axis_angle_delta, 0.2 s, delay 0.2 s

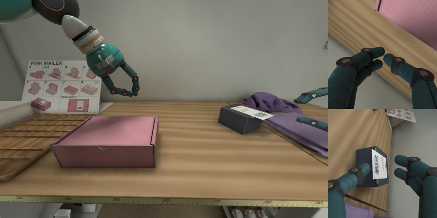R 492 -406 121, 43 87 -24, 28 13 95, 38, tips 0 -28 146, 12 27 147, -12 27 146. L 561 107 161, 44 -39 -81, -24 82 -52, 0, tips 0 11 145, 12 -5 147, -12 -7 147. Base. Head 0 22. Camera 201 0 242, 93 0 -37, 0 -100 0

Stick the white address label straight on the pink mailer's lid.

right position: 1.0 1.8 -2.3; rotation: 0.40 -0.91 0.14 3.7; gripper: 3.0; thumb: 0.0 0.3 0.0; index: 0.0 -0.2 0.0; middle: 0.0 -0.2 0.0
left position: 0.0 0.0 0.0; thumb: 0.0 -1.6 -0.7; index: 0.0 1.1 -0.5; middle: 0.0 1.2 -0.5
base: 0.0 0.0 0.0
